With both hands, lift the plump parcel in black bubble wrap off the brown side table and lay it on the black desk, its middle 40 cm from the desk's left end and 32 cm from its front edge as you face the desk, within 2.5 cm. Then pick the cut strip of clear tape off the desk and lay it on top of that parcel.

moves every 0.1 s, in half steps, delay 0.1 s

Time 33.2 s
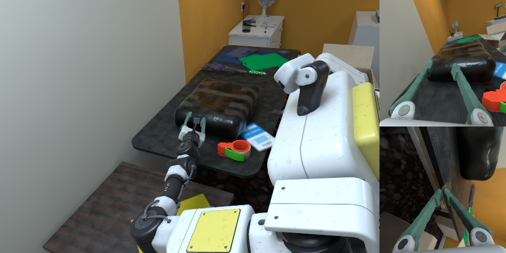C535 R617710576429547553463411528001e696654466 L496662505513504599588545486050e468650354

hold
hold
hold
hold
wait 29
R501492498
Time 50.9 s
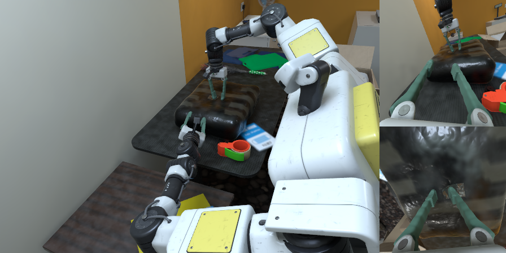C535 R527675569505600497411506546035e583572536 L496662505513504599588545486050e468650354

R514512496 L499502502
R514512496
R515510495
R518508492
R524506491
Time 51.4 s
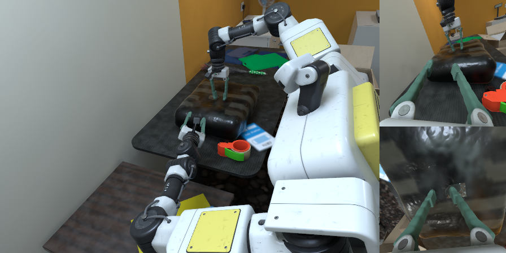C535 R529675568504600498411505546038e586571537 L496662505513504599588545486050e468650354

R528500491500500500503
R527488490504500509500
R523472492510500519506
R521460491513500526500
R524456486514500527504
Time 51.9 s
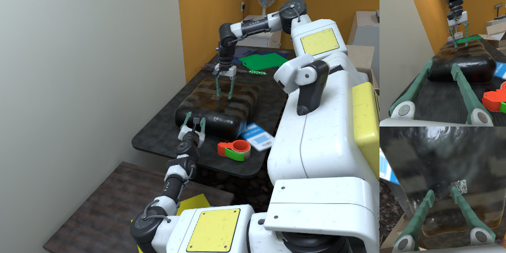C535 R535670566494600503411494546046e602570539 L496662505513504599588545486050e468650354

R527460486514500527500
R526466487513500526500
R523470488512500523500
R520476489511500518500e572558500
R514482492506500513500e548542498
